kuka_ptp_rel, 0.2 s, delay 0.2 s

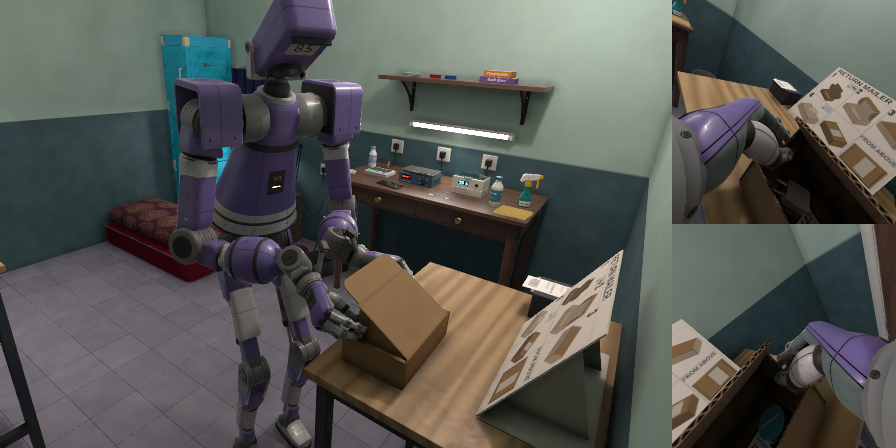R joints 16 14 -29 106 -39 -43 128, 512 -76 895, 71 55 -43, 61 -79 0, 0, tips 16 39 125, 25 55 127, 6 53 125, -10 43 56. L joints 16 13 -42 108 -60 -81 153, 456 128 894, 90 -10 -43, -11 -99 0, 0, tips 16 -39 124, 24 -56 126, 7 -53 125, -10 -43 56. Torso joints 493. Base. Camera 1042 -592 1429, -72 59 -38, 62 78 5

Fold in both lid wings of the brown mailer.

R: GRIP(1.4)
R: SET_thumb({thumb_x -0.5, thumb_y -8.5, thumb_z 2.5})
R: SET_index({index_x 1.7, index_y 7.2, index_z 2.3})
R: SET_middle({middle_x 0.1, middle_y 3.1, middle_z 0.9})
L: GRIP(0.0)
